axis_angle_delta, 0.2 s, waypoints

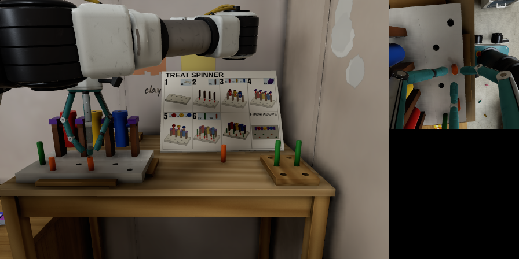R 303 -116 83, -4 1 -100, -86 50 4, 27, tips 0 -20 199, 17 10 199, -18 10 199. Camera -298 -439 287, 97 9 -24, 9 -100 -1

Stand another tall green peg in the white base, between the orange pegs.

position: 0.2 -1.1 0.7; rotation: -0.51 -0.86 -0.02 0.6; thumb: 0.0 0.0 0.0; index: 0.0 0.0 0.0; middle: 0.1 0.0 0.0
